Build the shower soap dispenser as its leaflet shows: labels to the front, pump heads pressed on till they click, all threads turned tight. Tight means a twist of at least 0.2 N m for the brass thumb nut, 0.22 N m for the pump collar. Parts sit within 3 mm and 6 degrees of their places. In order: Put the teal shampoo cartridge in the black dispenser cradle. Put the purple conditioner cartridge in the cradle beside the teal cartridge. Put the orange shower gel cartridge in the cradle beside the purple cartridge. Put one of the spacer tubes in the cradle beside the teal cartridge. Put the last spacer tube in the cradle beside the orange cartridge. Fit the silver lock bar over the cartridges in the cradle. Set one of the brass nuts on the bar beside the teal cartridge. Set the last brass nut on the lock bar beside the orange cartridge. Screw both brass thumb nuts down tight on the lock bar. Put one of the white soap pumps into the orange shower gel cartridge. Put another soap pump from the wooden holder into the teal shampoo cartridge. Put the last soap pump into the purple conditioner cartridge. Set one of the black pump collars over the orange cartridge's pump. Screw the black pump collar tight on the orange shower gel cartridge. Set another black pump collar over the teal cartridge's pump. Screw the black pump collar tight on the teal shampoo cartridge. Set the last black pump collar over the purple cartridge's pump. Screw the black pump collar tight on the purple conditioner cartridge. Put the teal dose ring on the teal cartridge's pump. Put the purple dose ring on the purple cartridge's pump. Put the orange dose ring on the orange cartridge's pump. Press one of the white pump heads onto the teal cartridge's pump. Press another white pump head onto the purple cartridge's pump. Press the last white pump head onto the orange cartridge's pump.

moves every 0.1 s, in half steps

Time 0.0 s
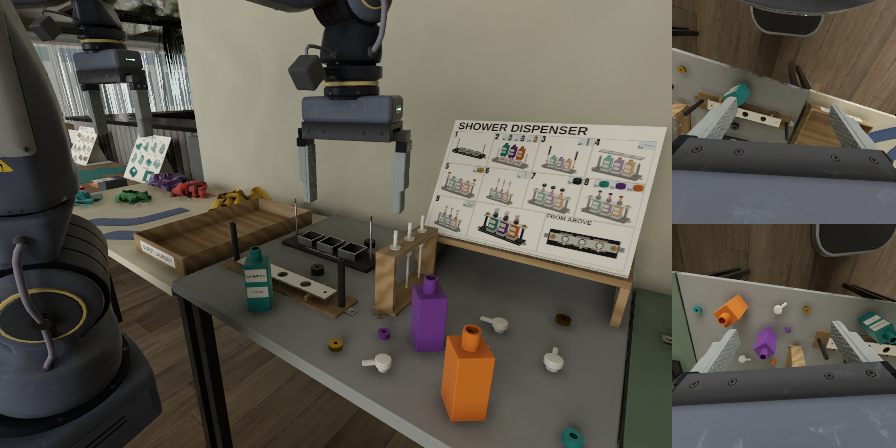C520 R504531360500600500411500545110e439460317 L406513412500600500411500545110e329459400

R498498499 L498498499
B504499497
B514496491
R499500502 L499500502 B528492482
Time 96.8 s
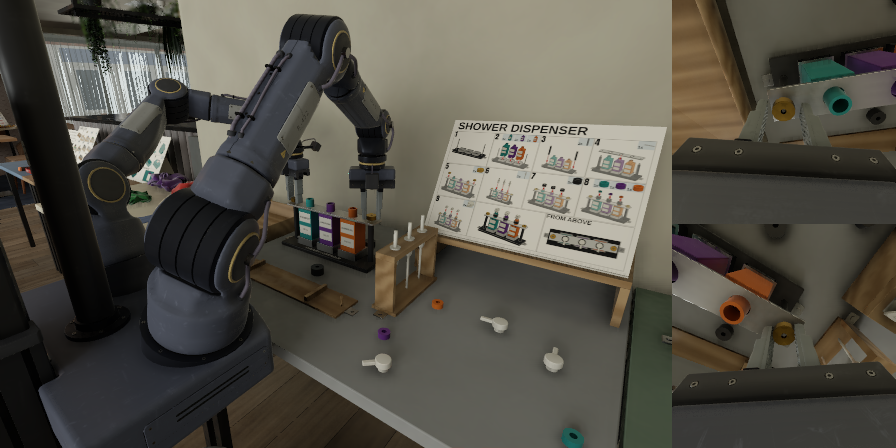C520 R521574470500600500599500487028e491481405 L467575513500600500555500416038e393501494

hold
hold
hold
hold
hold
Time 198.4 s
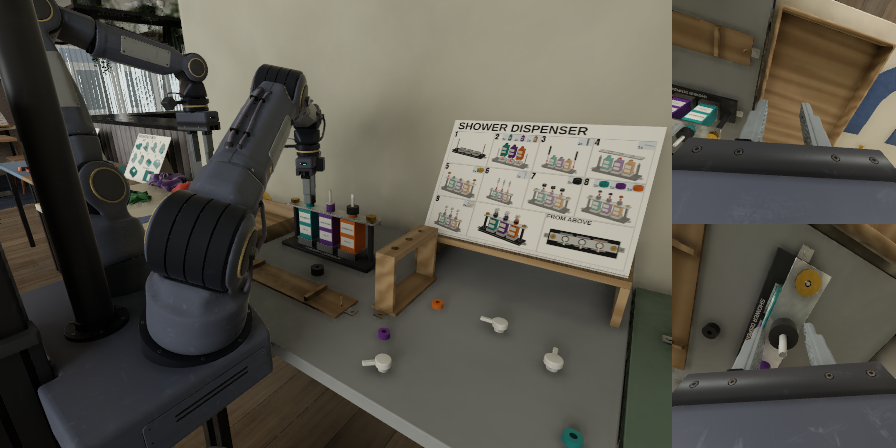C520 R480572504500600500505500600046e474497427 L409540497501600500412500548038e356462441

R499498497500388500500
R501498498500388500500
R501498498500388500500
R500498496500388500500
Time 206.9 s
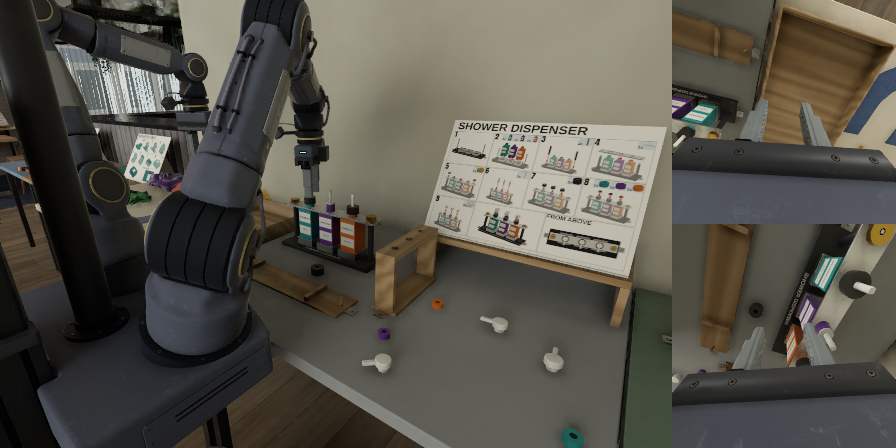C520 R483562476500600500520500598045e477474404 L409540497501600500412500548038e356462442

R509578420500452500500
R508584428500452500500
R507590441500452500500
R506594455500454500500e536524513
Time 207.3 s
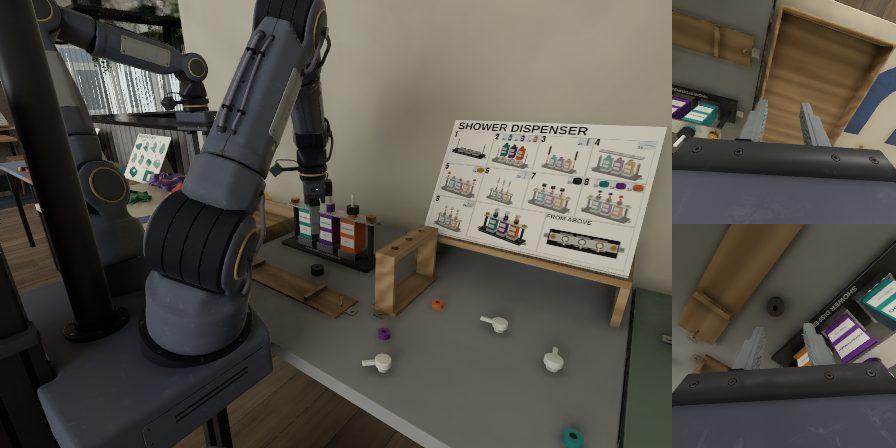C520 R485581462500600501483500599045e483473400 L409540497501600500412500548038e356462442

R502584471499462502500
R501566485499470502500
R500538494500482500500
hold
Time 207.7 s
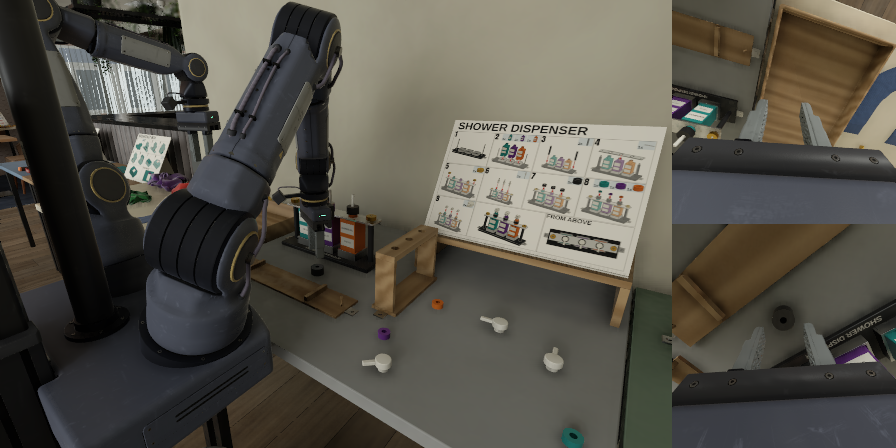C520 R485593459499600500465500594045e488478404 L409540497501600500412500548038e356462442

hold
hold
R501534496
R503568497
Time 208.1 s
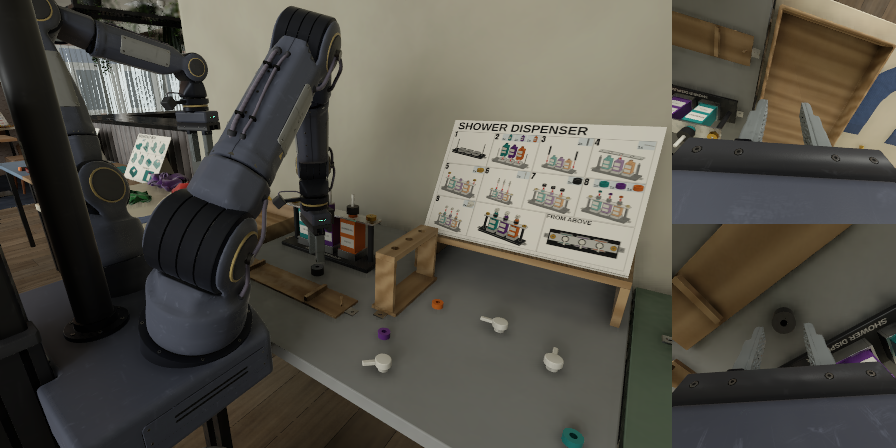C520 R486598459500600500465500594045e488480406 L409540497501600500412500548038e356462442

R503566497
R501538498
R499516497
hold
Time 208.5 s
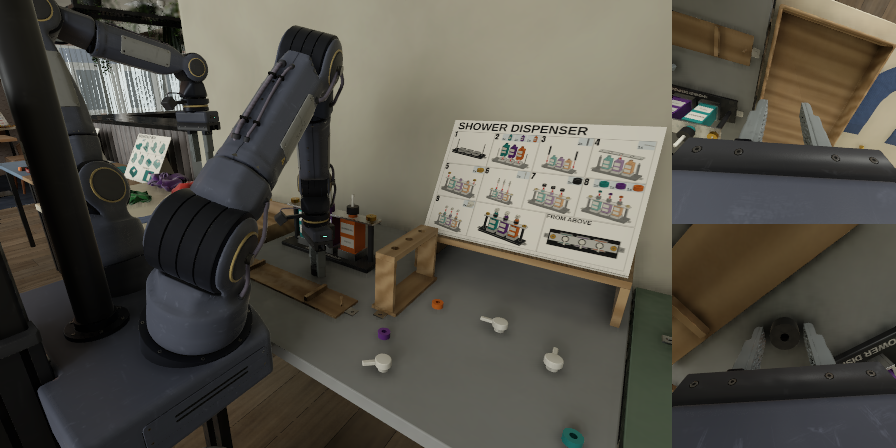C520 R486606459500600500465500594045e489485411 L409540497501600500412500548038e356462442

hold
R501498498500500500476
hold
R499500497
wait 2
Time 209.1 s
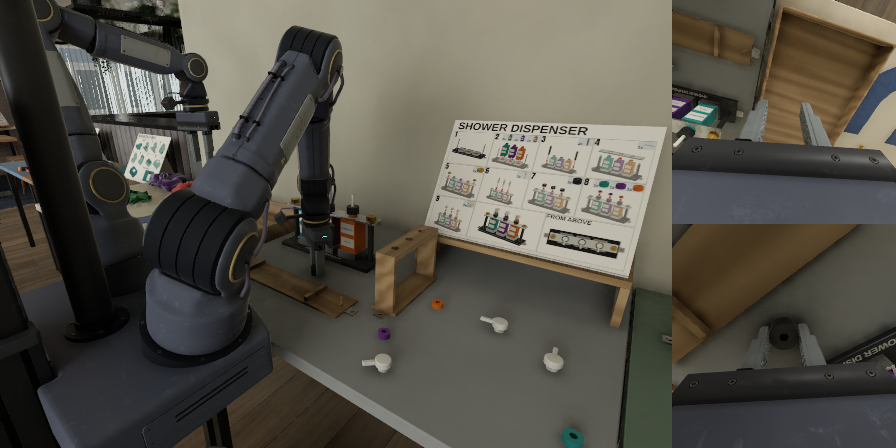C520 R486606459500600500465500594032e489485411 L409540497501600500412500548038e356462442

hold
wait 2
R501474498500496500500
R501444498500490500500
R500416500500470500500
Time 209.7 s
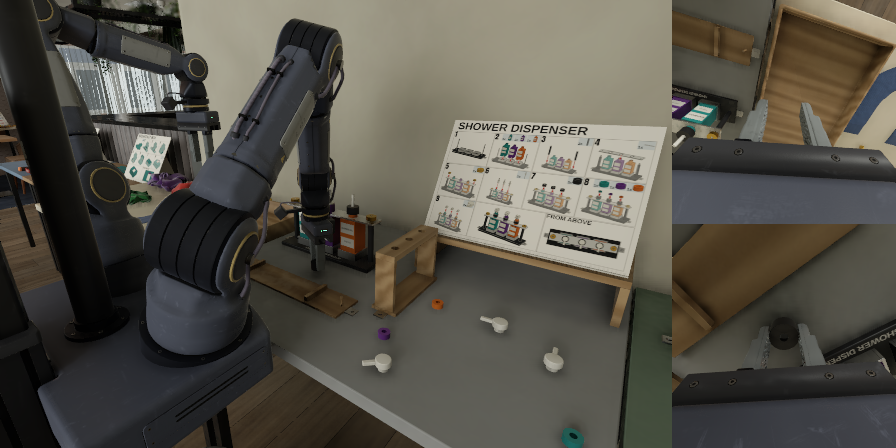C520 R486602459500600500463500593032e489482408 L409540497500600500412500548038e356462442

R499404502500452500500
R503396508500442500500
R505394515500440500500
R507396526500440500500
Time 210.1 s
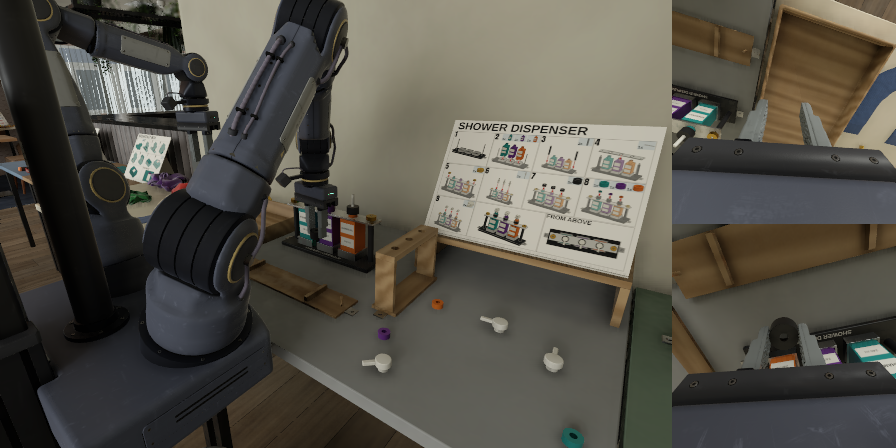C520 R486581461500600500432500574032e491475397 L409540497501600500412500548038e356462442

R511400538500440500500
R515414555500440500500
R520430572500440500500
R523446586500438500500
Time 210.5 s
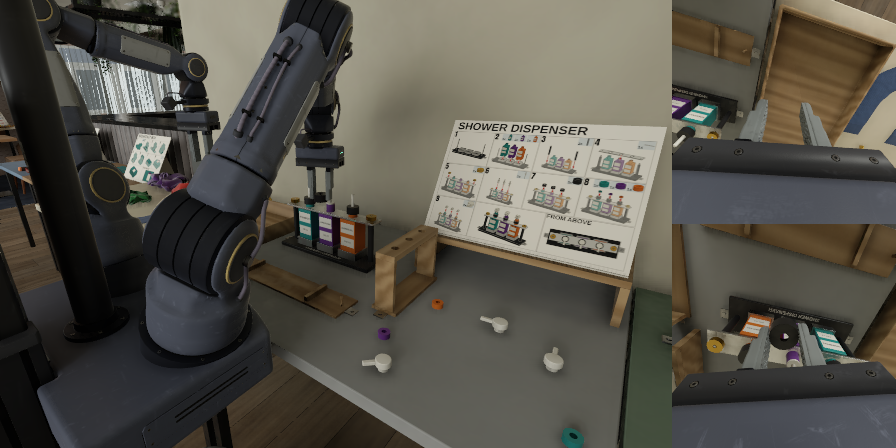C520 R489561471499600500407499536032e492477398 L409540497501600500412500548038e356462442

R522460588501442498500
R522470579501450498500
R515478561501462498500
R509490531501480498500
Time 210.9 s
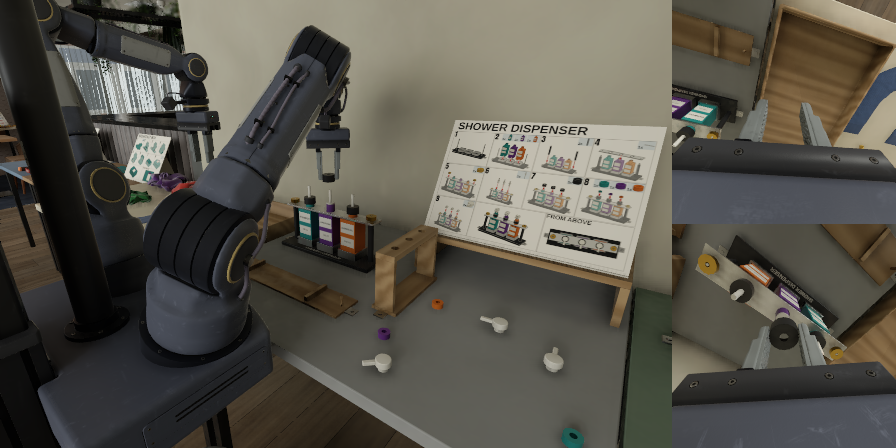C520 R494552489500600499400500496032e491487412 L409540497500600500412500548038e356462441

R501496509
R500498500502500501500
hold
R501506498
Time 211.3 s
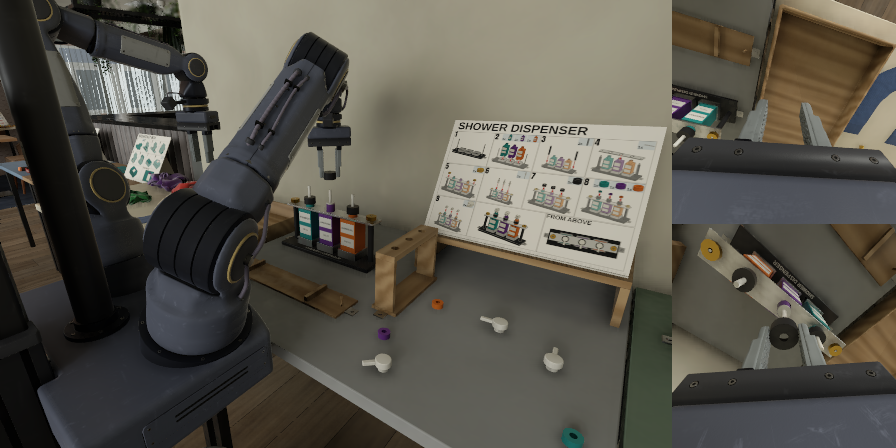C520 R495551491500600500400500491032e491488413 L409540497501600500412500548038e356462441

R501534498500500500500
R501560498
R501556498
R501532498
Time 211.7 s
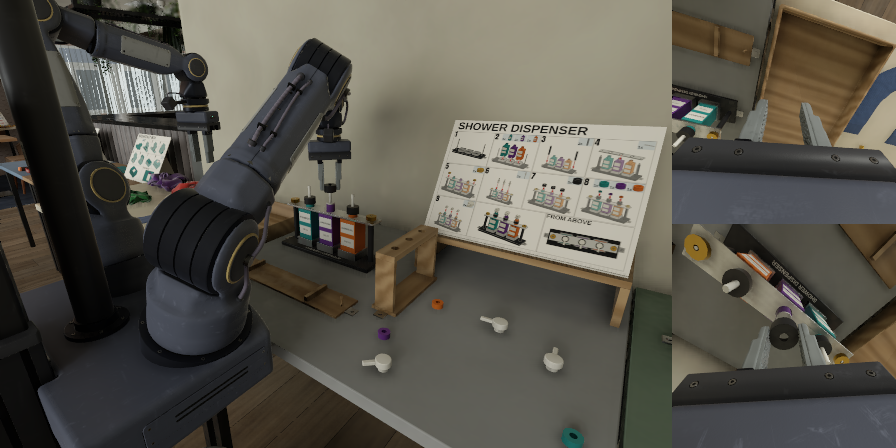C520 R495561492500600500400500491032e493490414 L409540497501600500412500548038e356462441

R499518497
R499514497
R501508498
hold
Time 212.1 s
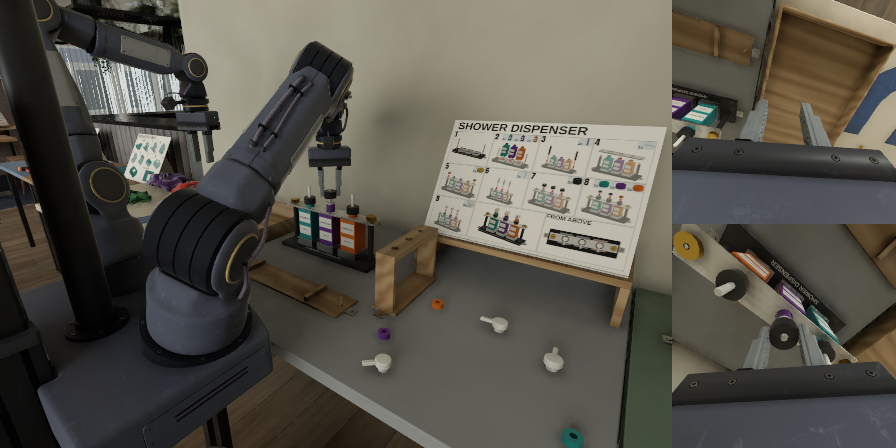C520 R495565492500600500400500491032e493491415 L409540497501600500412500548038e356462441

hold
hold
R499512497e507510503
R501524498
R501526498
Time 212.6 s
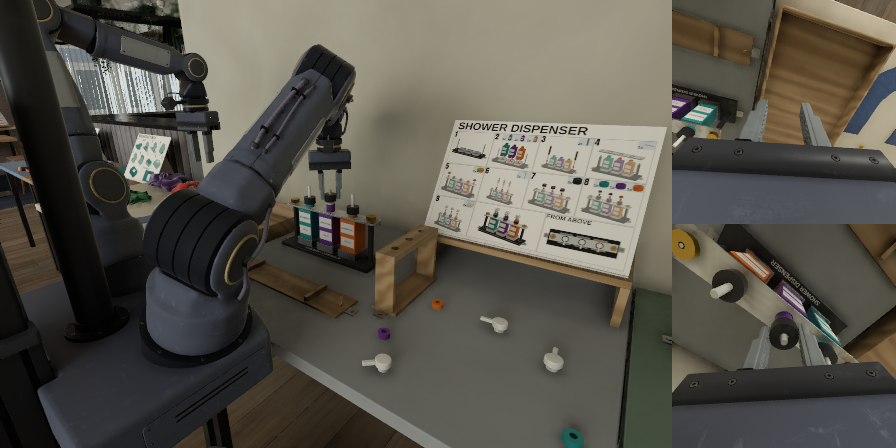C520 R495567492500600500400500491032e494493415 L409540497501600500412500548038e356462441

R501520496
R500516496
hold
hold
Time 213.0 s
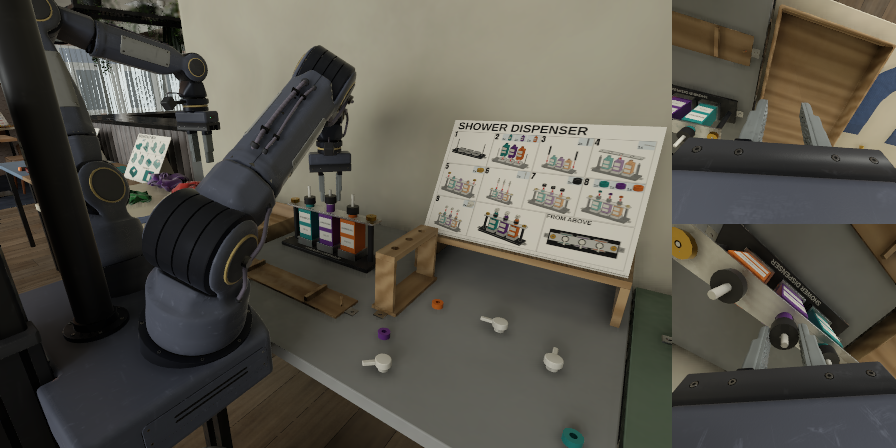C520 R495568492500600500400500491032e494493415 L409540497501600500412500548038e356462442

hold
R500510496
R498502495
hold
hold
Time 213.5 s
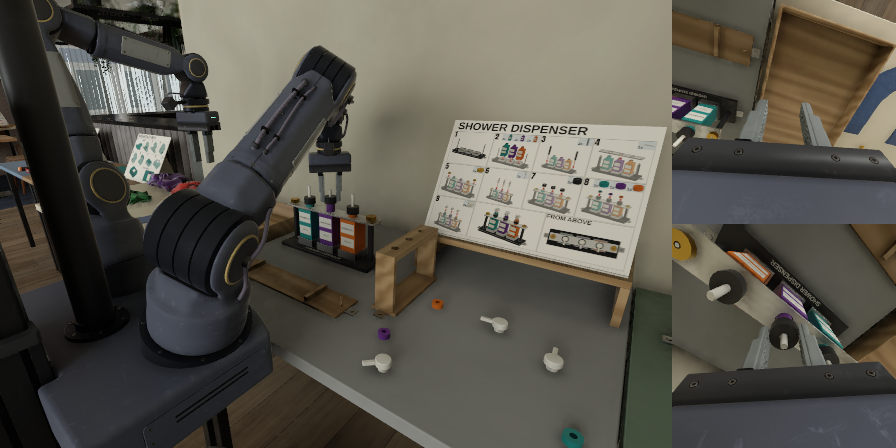C520 R495569492500600500400500491032e494493415 L409540497500600500412500548038e356462442

R501504498
R501510498
R501510498
hold
